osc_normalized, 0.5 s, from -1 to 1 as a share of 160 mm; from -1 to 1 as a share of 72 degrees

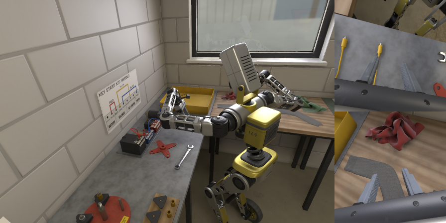R 298 -500 172, 55 -23 -80, -40 -92 0, 50. L 434 92 114, -40 -26 -88, -55 84 0, 48. Base. Camera -449 895 839, 71 -51 -49, -61 -79 -8

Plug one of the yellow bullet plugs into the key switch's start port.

[0.000, 0.000, 0.000, 0.000, 0.000, 0.000, 0.10, -0.020, -0.228, -0.315, -0.085, 0.141, 0.029, 0.13, 0.000, 0.000, 0.000]
